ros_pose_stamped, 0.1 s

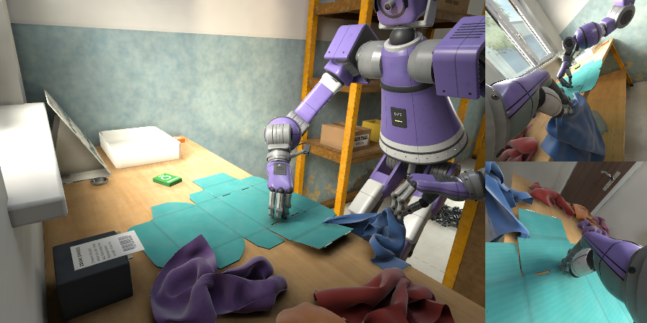R 539 16 756, 7 7 -100, 60 79 10, 0, tips 14 55 119, 22 46 124, 4 51 124, -13 51 122. L 367 229 815, 28 -39 -88, -52 70 -48, 0, tips 15 -41 125, 23 -51 126, 5 -52 124, -12 -47 122. Base. Camera 1036 560 1155, -53 -78 -33, -83 55 2
right_pose: {position: {x: 0.5394, y: 0.0155, z: 0.7557}, orientation: {x: 0.321, y: 0.946, z: 0.045, w: 0.019}}
right_gripper: {position: 0.0000}
right_thumb: {thumb_x: 0.0142, thumb_y: 0.0546, thumb_z: 0.1195}
right_index: {index_x: 0.0219, index_y: 0.0460, index_z: 0.1238}
right_middle: {middle_x: 0.0041, middle_y: 0.0507, middle_z: 0.1241}
right_ring: {ring_x: -0.0126, ring_y: 0.0508, ring_z: 0.1218}
left_pose: {position: {x: 0.3668, y: 0.2289, z: 0.8148}, orientation: {x: -0.304, y: 0.920, z: -0.235, w: 0.075}}
left_gripper: {position: 0.0000}
left_thumb: {thumb_x: 0.0148, thumb_y: -0.0406, thumb_z: 0.1250}
left_index: {index_x: 0.0228, index_y: -0.0508, index_z: 0.1259}
left_middle: {middle_x: 0.0048, middle_y: -0.0518, middle_z: 0.1243}
left_ring: {ring_x: -0.0125, ring_y: -0.0468, ring_z: 0.1219}
base: {forward: 0.0000, left: 0.0000, turn_left: 0.000}

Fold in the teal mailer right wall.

right_pose: {position: {x: 0.5369, y: 0.0094, z: 0.7391}, orientation: {x: 0.323, y: 0.946, z: 0.033, w: 0.014}}
right_thumb: {thumb_x: 0.0184, thumb_y: 0.0708, thumb_z: 0.1100}
right_index: {index_x: 0.0192, index_y: 0.0339, index_z: 0.1176}
right_middle: {middle_x: 0.0046, middle_y: 0.0415, middle_z: 0.1205}
right_ring: {ring_x: -0.0125, ring_y: 0.0509, ring_z: 0.1218}
left_pose: {position: {x: 0.3677, y: 0.2297, z: 0.8148}, orientation: {x: -0.303, y: 0.921, z: -0.232, w: 0.072}}
left_thumb: {thumb_x: 0.0192, thumb_y: -0.0737, thumb_z: 0.1082}
left_index: {index_x: 0.0184, index_y: -0.0297, index_z: 0.1159}
left_middle: {middle_x: 0.0050, middle_y: -0.0448, middle_z: 0.1207}
left_ring: {ring_x: -0.0124, ring_y: -0.0473, ring_z: 0.1218}
base: {forward: -0.0002, left: 0.0000, turn_left: 0.000}
